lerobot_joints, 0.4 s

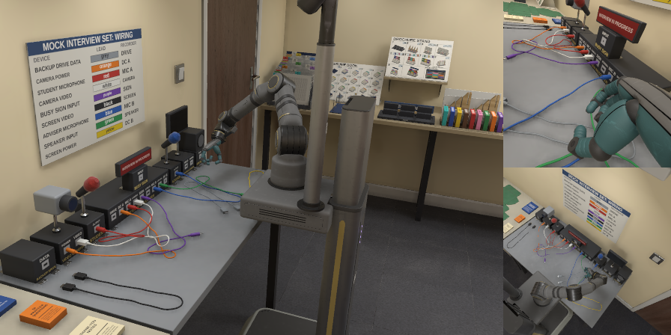R joints 67 52 40 94 14 65 -76, 407 -110 110, -38 38 -84, 70 71 1, 12, tips 14 22 91, 14 57 91, 6 37 63. Torso joints 579. Base. Camera -334 1544 806, 31 -88 -36, -94 -34 4
{"j1.pos": 67.3, "j2.pos": 51.8, "j3.pos": 39.9, "j4.pos": 93.8, "j5.pos": 13.6, "j6.pos": 65.2, "j7.pos": -76.0, "grip.pos": 15, "thumb_x.pos": 14.2, "thumb_y.pos": 21.8, "thumb_z.pos": 90.7, "index_x.pos": 14.4, "index_y.pos": 56.7, "index_z.pos": 91.5, "middle_x.pos": 5.6, "middle_y.pos": 36.6, "middle_z.pos": 62.6, "t1.pos": 578.8, "forward.pos": 0.0, "left.pos": 0.0, "turn_left.pos": 0.0}

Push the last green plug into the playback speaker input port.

{"j1.pos": 62.3, "j2.pos": 55.4, "j3.pos": 38.9, "j4.pos": 90.5, "j5.pos": 0.7, "j6.pos": 79.1, "j7.pos": -88.6, "grip.pos": 15, "thumb_x.pos": 14.2, "thumb_y.pos": 21.6, "thumb_z.pos": 90.8, "index_x.pos": 14.0, "index_y.pos": 56.4, "index_z.pos": 91.9, "middle_x.pos": 5.6, "middle_y.pos": 36.6, "middle_z.pos": 62.7, "t1.pos": 578.8, "forward.pos": 0.0, "left.pos": -0.1, "turn_left.pos": 0.0}
